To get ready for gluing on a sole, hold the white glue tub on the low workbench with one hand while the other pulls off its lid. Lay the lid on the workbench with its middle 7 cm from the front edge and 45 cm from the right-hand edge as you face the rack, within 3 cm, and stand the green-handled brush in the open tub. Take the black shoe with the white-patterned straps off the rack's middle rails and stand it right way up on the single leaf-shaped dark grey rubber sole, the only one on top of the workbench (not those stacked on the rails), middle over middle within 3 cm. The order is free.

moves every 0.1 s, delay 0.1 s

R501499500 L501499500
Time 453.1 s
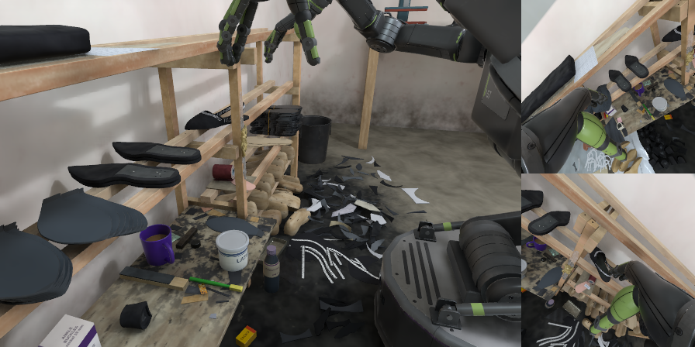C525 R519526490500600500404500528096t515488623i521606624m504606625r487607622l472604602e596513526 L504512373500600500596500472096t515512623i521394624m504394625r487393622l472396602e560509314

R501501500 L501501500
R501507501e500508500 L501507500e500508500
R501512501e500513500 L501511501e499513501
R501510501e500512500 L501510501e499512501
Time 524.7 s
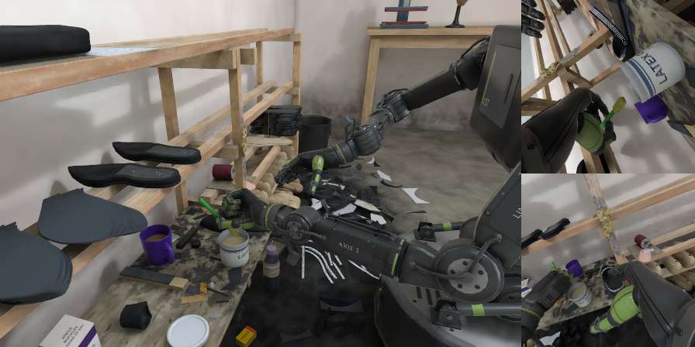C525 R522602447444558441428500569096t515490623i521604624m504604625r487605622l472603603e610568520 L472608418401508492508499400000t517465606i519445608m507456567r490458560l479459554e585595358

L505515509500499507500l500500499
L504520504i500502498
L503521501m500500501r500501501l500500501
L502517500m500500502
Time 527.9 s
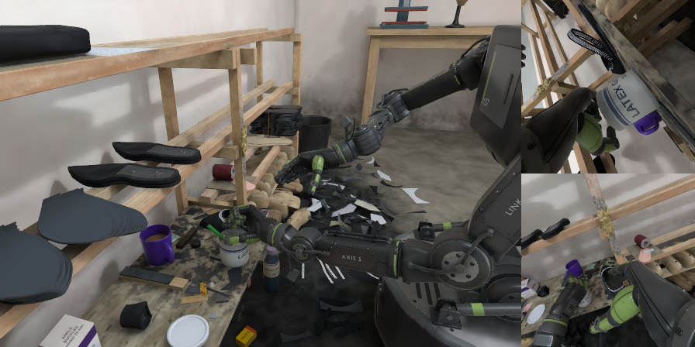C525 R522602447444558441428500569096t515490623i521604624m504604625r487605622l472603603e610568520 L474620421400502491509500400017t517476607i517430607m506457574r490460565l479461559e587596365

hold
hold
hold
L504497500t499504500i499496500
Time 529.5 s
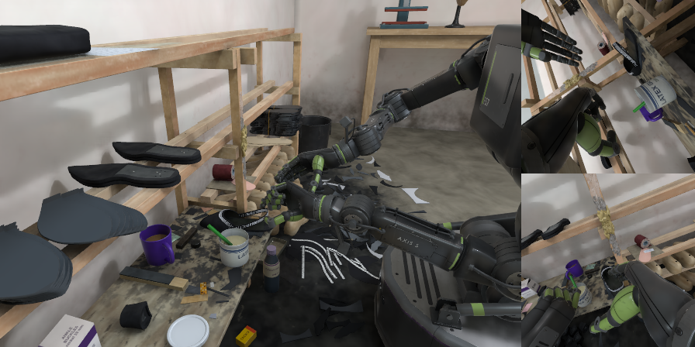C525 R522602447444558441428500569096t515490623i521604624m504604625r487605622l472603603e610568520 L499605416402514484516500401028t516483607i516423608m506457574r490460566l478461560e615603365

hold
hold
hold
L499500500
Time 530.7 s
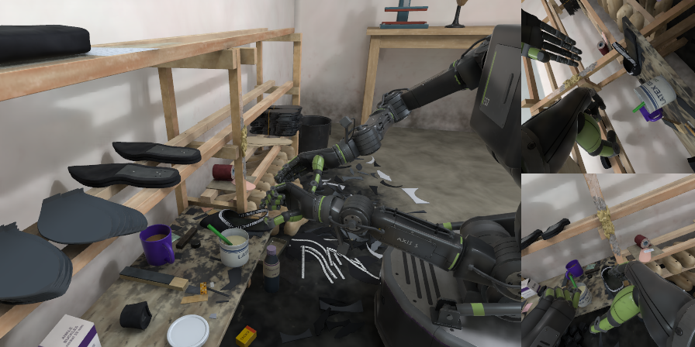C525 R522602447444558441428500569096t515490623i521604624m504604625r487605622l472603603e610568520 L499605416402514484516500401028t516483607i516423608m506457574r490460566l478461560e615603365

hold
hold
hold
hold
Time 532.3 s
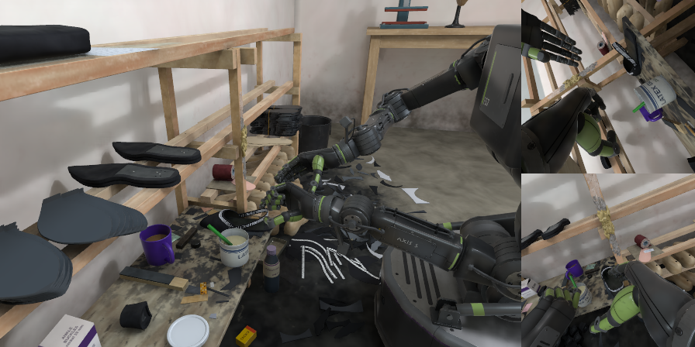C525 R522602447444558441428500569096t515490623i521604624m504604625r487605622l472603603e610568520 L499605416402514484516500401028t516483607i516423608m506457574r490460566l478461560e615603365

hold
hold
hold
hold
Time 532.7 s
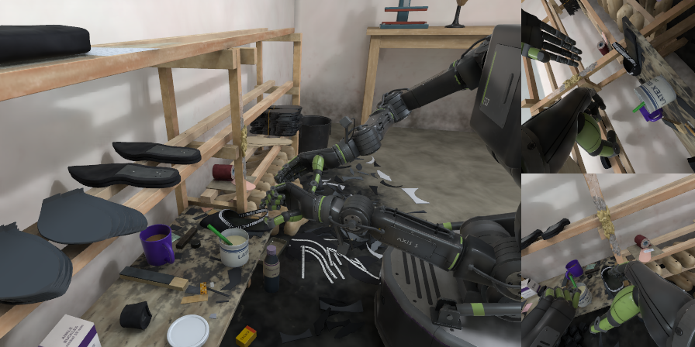C525 R522602447444558441428500569096t515490623i521604624m504604625r487605622l472603603e610568520 L499605416402514484516500401028t516483607i516423608m506457574r490460566l478461560e615603365

hold
hold
hold
hold
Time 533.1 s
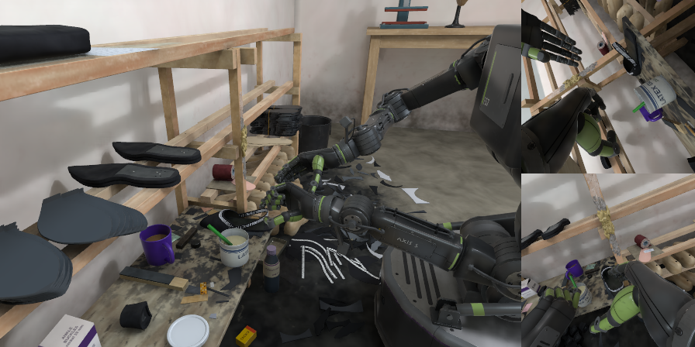C525 R522602447444558441428500569096t515490623i521604624m504604625r487605622l472603603e610568520 L499605416402514484516500401028t516483607i516423608m506457574r490460566l478461560e615603365

hold
hold
hold
hold
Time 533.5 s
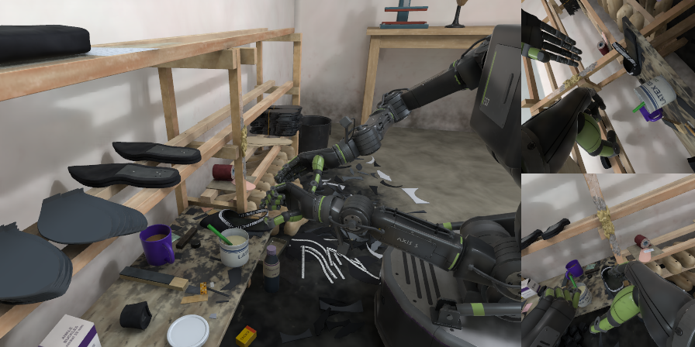C525 R522602447444558441428500569096t515490623i521604624m504604625r487605622l472603603e610568520 L499605416402514484516500401028t516483607i516423608m506457574r490460566l478461560e615603365

hold
hold
hold
hold
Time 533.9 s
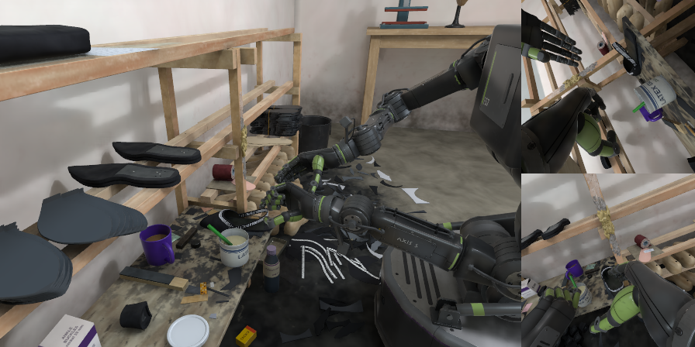C525 R522602447444558441428500569096t515490623i521604624m504604625r487605622l472603603e610568520 L499605416402514484516500401028t516483607i516423608m506457574r490460566l478461560e615603365

hold
hold
hold
hold
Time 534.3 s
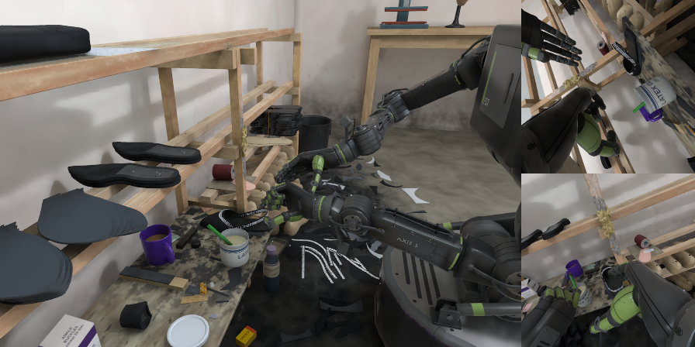C525 R522602447444558441428500569096t515490623i521604624m504604625r487605622l472603603e610568520 L499605416402514484516500401028t516483607i516423608m506457574r490460566l478461560e615603365

hold
hold
hold
hold
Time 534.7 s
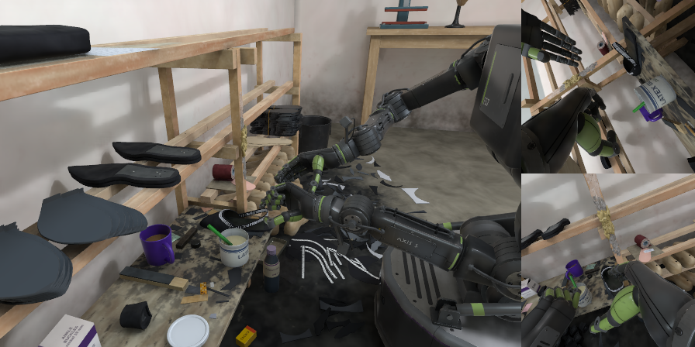C525 R522602447444558441428500569096t515490623i521604624m504604625r487605622l472603603e610568520 L499605416402514484516500401028t516483607i516423608m506457574r490460566l478461560e615603365

hold
hold
hold
hold
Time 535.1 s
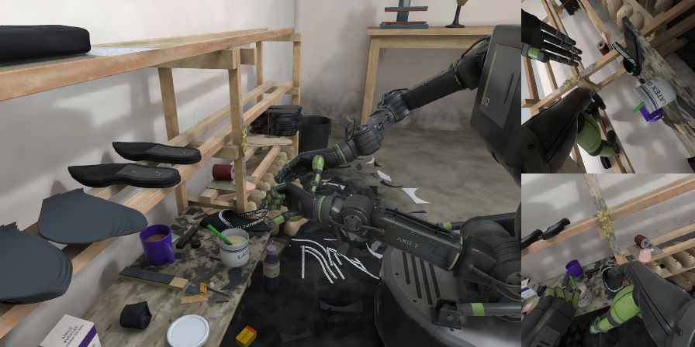C525 R522602447444558441428500569096t515490623i521604624m504604625r487605622l472603603e610568520 L499605416402514484516500401028t516483607i516423608m506457574r490460566l478461560e615603365

hold
hold
hold
hold
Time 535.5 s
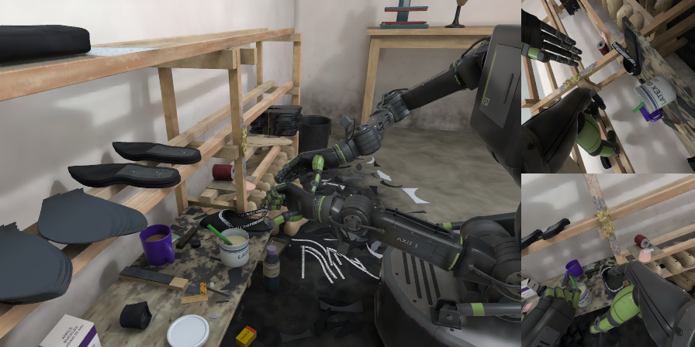C525 R522602447444558441428500569096t515490623i521604624m504604625r487605622l472603603e610568520 L499605416402514484516500401028t516483607i516423608m506457574r490460566l478461560e615603365

hold
hold
hold
hold
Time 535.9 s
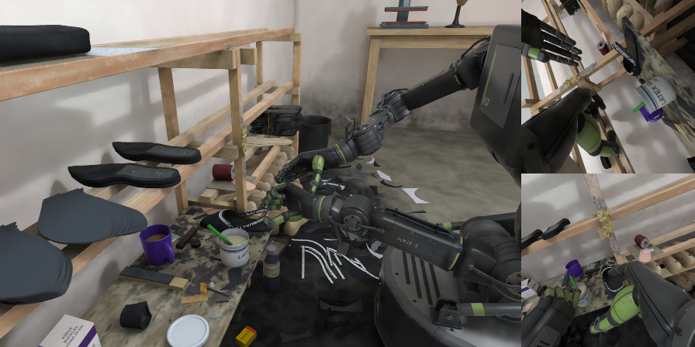C525 R522602447444558441428500569096t515490623i521604624m504604625r487605622l472603603e610568520 L499605416402514484516500401028t516483607i516423608m506457574r490460566l478461560e615603365

hold
hold
hold
hold
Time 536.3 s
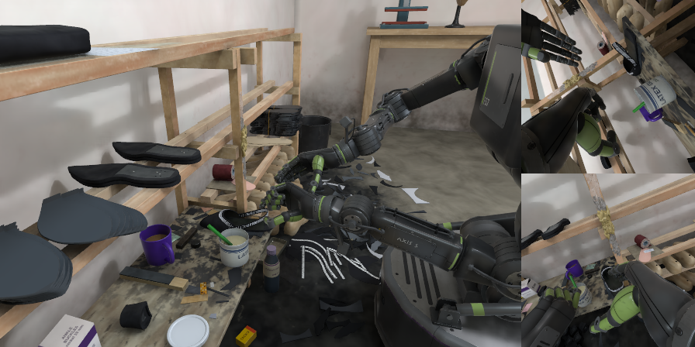C525 R522602447444558441428500569096t515490623i521604624m504604625r487605622l472603603e610568520 L499605416402514484516500401028t516483607i516423608m506457574r490460566l478461560e615603365

done
